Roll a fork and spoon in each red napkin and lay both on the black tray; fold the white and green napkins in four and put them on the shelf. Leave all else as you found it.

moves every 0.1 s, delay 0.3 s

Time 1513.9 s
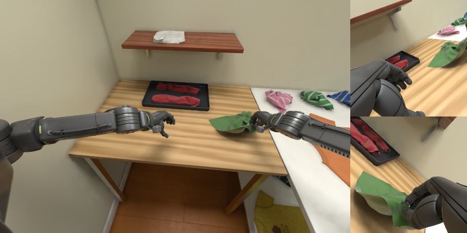C544 R586622359496598520503480598000t514541601i518551605m504548604r490545602l477547592e622562264 L495612346540591502466517408050t513492604i518430606m503430605r490429602l477428592e399568296 E506545

hold
R496490501501500500500 L498498502499499498500
R493481505502500500500 L496498506498498495500
R489470509504501501500 L493498511496496492500
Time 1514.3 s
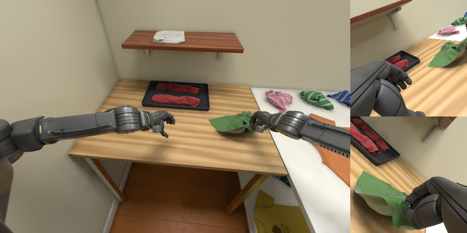C545 R586623359496598520503480598000t514541601i518551605m504548604r490545602l477547592e622562263 L495612346540591502466517407050t513492604i518430606m503430605r490429602l477428592e399568296 E506545

R487463510505501501500 L491497513495495490500
R485456512506501501500 L490496515494494489500
R484452513506501501500 L490496516494494488500
R482449514507501501500e495485511 L490496518495493487500
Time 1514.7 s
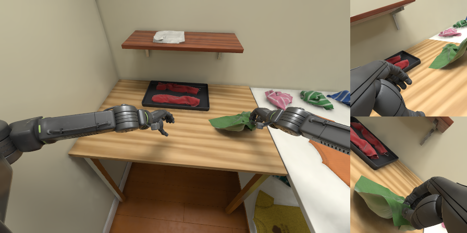C545 R584616361495597523503477597000t514541601i518551605m504548604r490545602l477547592e621560264 L494611349546589501470516406050t513492604i518430606m503430605r490429602l477428592e398568295 E506545

R481448515507501501500 L490496519495493486500
R480448516507501501500 L490496518495492486500
R479448515506501501500 L491496516495493486500
R478451514506501501500 L494496514496493487500
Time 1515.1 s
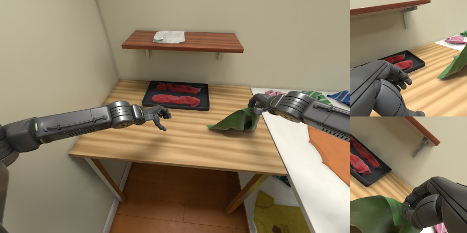C544 R578599366495595530505470595000t514541601i518551605m504548604r490545602l477547592e620555267 L491610355558581498479513403050t513492604i518430606m503430605r490429602l477428592e396569293 E506545

R477453513506500500500 L496496513497493488500
R476457513506501500500 L498497511497493489500
R475459513506501499500e484484519 L499497510497493489500
R471460514506501499500 L500497509497494489500
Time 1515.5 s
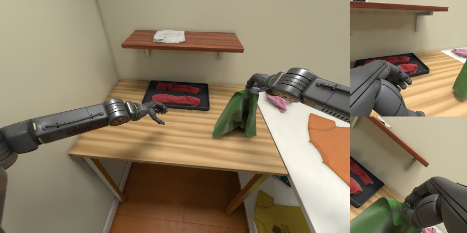C545 R572583371494593536506464593000t514541601i518551605m504548604r490545602l477547592e618551271 L489608360570572499488510401050t513492604i518430606m503430605r490429602l477428592e396570292 E506545

R468459514506501499500 L500497509498494490500m500499500r500499500l500499500
R464459514505501500500 L500496509498494490500
R463459514505501500500 L500497508498493490500t500501500
R462461514505501499500 L500496508498493490500
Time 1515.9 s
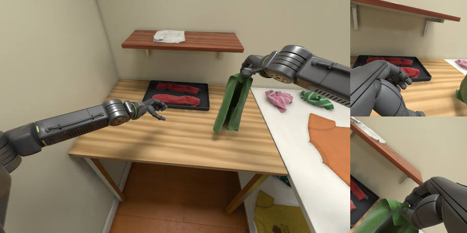C545 R562567377495590543507457590000t514541601i518551605m504548604r490545602l477547592e610544280 L489607365580560503498507400050t513492604i518430606m503430605r490429602l477428592e397574292 E506545

R462462514505501499500e467481523 L501497507499493490500
R463464513505501499500e467480520 L501497506499494491500
R465466512505501499500 L501497506499494491500i500499499
R468469510505501499500 L501497505499495492500i500499499
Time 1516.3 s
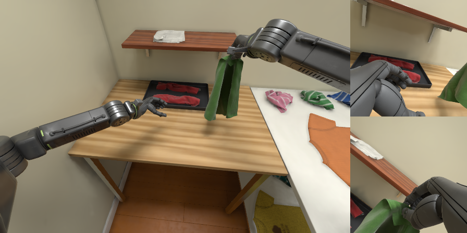C545 R549553383496588548508452588000t514541601i518551605m504548604r490545602l477547592e600539288 L489605368586551508507504400051t513492604i518430606m503429605r490429602l477427592e398579290 E506545

R472473509504501499500 L501497504499495493500i500499500
R477477507503501500500 L500498503500496495500
R482482505503501500500 L500498502500497496500
R489489502 L501498501500498497500
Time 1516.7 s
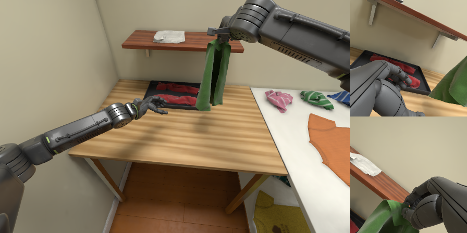C545 R537542388498585553508448585000t514541601i518551605m504548604r490545602l477547592e590533294 L490605371590542513514501401051t513493604i518429605m503429605r490429602l477427592e400585289 E506545

R495494500 L501499500
hold
hold
hold
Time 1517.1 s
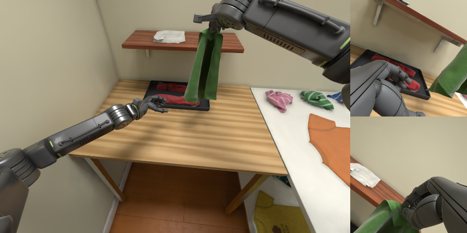C545 R531537390499584555509445583000t514541601i518551605m504548604r490545602l477547592e584531295 L490604372591537516517500401052t513493604i518428605m503429605r490429602l477427592e401587288 E506545

hold
hold
R502500499 L501499498
L502499498
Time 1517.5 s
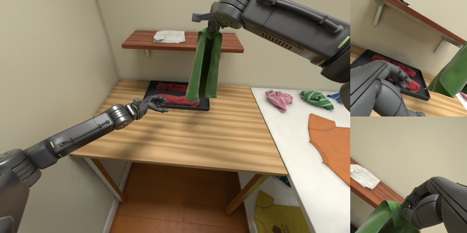C545 R531536390499583555509445583000t514541601i518551605m504548604r490545602l477547592e584531296 L490604372591537516517500402052t513493604i518428605m503429605r490429602l477427592e401587288 E506545

hold
R501499498
hold
hold
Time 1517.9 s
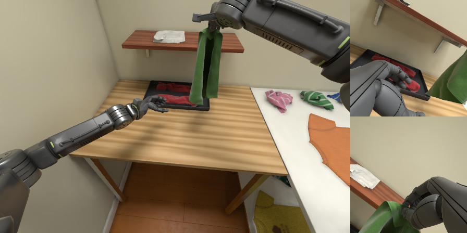C545 R531536390499583555509445583000t514541601i518551605m504548604r490545602l477547592e584531295 L490604372591537516517500402052t513493604i518428605m503429605r490429602l477427592e401587288 E506545

hold
hold
hold
hold
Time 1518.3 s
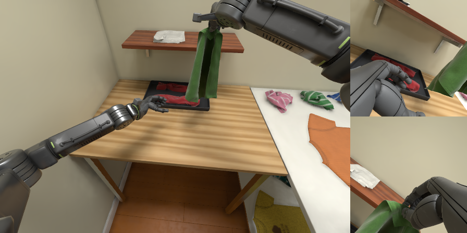C545 R532536390499583555509445583000t514541601i518551605m504548604r490545602l477547592e584531295 L490604372591537516517500402052t513493604i518428605m503429605r490429602l477427592e401587288 E506545

hold
hold
hold
hold
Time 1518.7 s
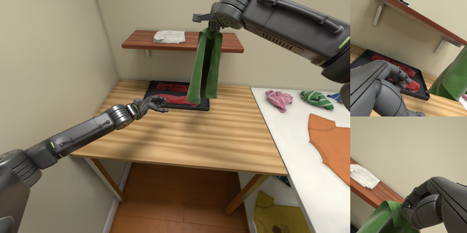C545 R532536390499583555509445583000t514541601i518551605m504548604r490545602l477547592e584531295 L490604372591537516517500402052t513493604i518428605m503429605r490429602l477427592e401587288 E506545

hold
hold
hold
hold
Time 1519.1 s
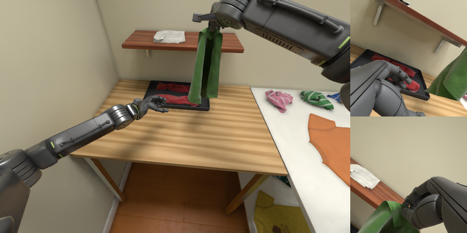C545 R532536390499583555509445583000t514541601i518551605m504548604r490545602l477547592e584531295 L490604372591537516517500402052t513493604i518428605m503429605r490429602l477427592e401587288 E506545

hold
hold
hold
hold
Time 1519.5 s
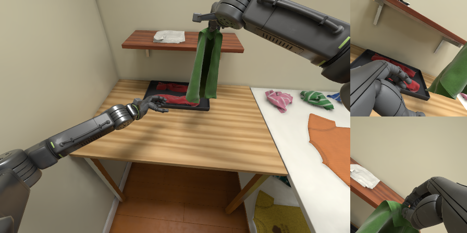C545 R532536390499583555509445583000t514541601i518551605m504548604r490545602l477547592e584531295 L490604372591537516517500402052t513493604i518428605m503429605r490429602l477427592e401587288 E506545

hold
hold
hold
hold
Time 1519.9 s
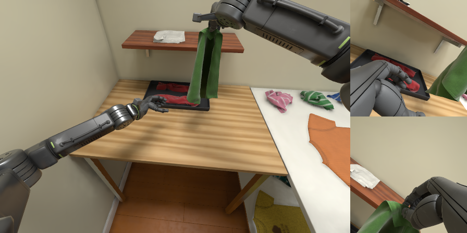C545 R532536390499583555509445583000t514541601i518551605m504548604r490545602l477547592e584531295 L490604372591537516517500402052t513493604i518428605m503429605r490429602l477427592e401587288 E506545

hold
hold
hold
hold
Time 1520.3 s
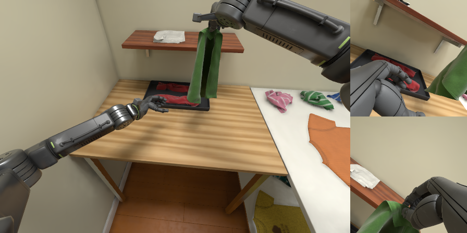C545 R532536390499583555509445583000t514541601i518551605m504548604r490545602l477547592e584531295 L490604372591537516517500402052t513493604i518428605m503429605r490429602l477427592e401587288 E506545

hold
hold
hold
hold
